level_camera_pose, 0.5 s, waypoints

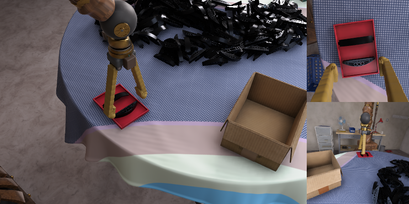R -87 769 667, 0 100 0, 76 0 65, 110. Camera 828, 0 75 66, 100 0 0
R478692417500600500576500565110

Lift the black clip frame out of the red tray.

R479700417500600500576500565110
